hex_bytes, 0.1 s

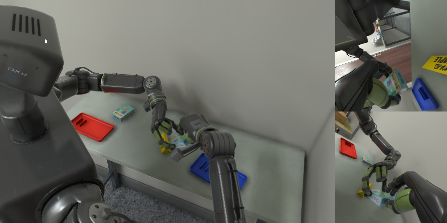R 69 612 598, -5 90 43, -37 -41 83, 13, tips 14 32 125, 24 60 126, 6 60 125, -10 40 66, -22 39 60. L 38 662 626, 76 44 -48, 54 -1 84, 51, tips 15 -14 124, 24 -80 126, 6 -80 126, -10 -43 56, -22 -42 51. Base. Camera 773, 1 65 76, 100 -1 0

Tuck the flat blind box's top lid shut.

7D47F97C98798377C8E2180E80F7F78008008008008008008008008008008008008008008008008008009E1800800800800800800800800800800800800800800800800800800
